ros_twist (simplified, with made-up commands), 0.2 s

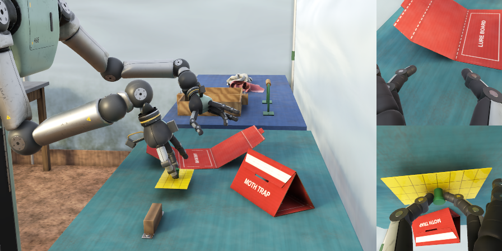R 573 -215 877, 39 1 -92, -1 100 0, 15, tips 0 -18 144, 23 93 137, 0 15 146, -23 93 137. L 646 249 886, 46 -63 -62, -88 -41 -24, 82, tips 0 51 145, 23 -103 129, 0 -49 147, -23 -103 129. Base. Camera 767 -1473 1319, -12 96 -24, 99 12 -2

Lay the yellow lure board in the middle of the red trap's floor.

right_twist: {linear: {x: 0.023, y: 0.246, z: 0.044}, angular: {x: -0.01, y: 0.00, z: 0.21}}
right_gripper: {position: 0.000}
right_thumb: {thumb_x: 0.000, thumb_y: 0.000, thumb_z: 0.000}
right_index: {index_x: 0.000, index_y: 0.000, index_z: 0.000}
right_middle: {middle_x: 0.000, middle_y: 0.000, middle_z: 0.000}
right_ring: {ring_x: 0.000, ring_y: 0.000, ring_z: 0.000}
left_twist: {linear: {x: 0.000, y: 0.000, z: 0.000}, angular: {x: 0.00, y: 0.00, z: 0.00}}
left_gripper: {position: 0.082}
left_thumb: {thumb_x: 0.000, thumb_y: 0.000, thumb_z: 0.000}
left_index: {index_x: 0.000, index_y: 0.000, index_z: 0.000}
left_middle: {middle_x: 0.000, middle_y: 0.000, middle_z: 0.000}
left_ring: {ring_x: 0.000, ring_y: 0.000, ring_z: 0.000}
cmd_vel: {linear: {x: 0.000, y: 0.000}, angular: {z: 0.00}}
